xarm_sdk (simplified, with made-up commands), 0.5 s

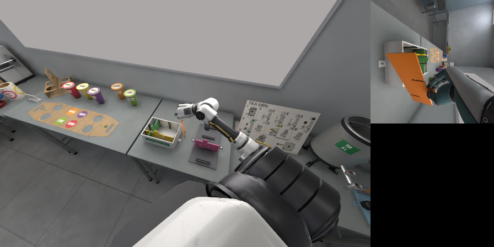R 496 -328 191, 67 -20 -71, 31 95 3, 0, tips 15 39 124, 24 54 125, 6 53 126, -10 42 56, -22 42 51. Base. Head -35 50. Camera 53 -50 742, 52 -36 -77, -57 -82 0
arm.set_servo_cartesian([496.1, -328.3, 191.1, 177.3, 44.4, 159.9])
arm.set_gripper_position(0)
arm.move_thumb(14.9, 39.5, 124.3)
arm.move_index(23.5, 54.0, 125.2)
arm.move_middle(5.8, 53.1, 125.6)
arm.move_ring(-10.0, 42.4, 55.9)
arm.move_little(-22.0, 42.1, 50.6)
base.move(0.0, 0.0, 0.0)
head.move(-35.1, 50.4)

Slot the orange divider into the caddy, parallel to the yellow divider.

arm.set_servo_cartesian([529.0, -270.7, 191.8, 177.1, 43.8, 200.4])
arm.move_thumb(16.8, 56.3, 118.0)
arm.move_index(21.9, 48.0, 122.5)
arm.move_middle(5.3, 45.4, 121.7)
arm.move_ring(-10.1, 42.6, 55.8)
arm.move_little(-21.5, 41.7, 50.8)
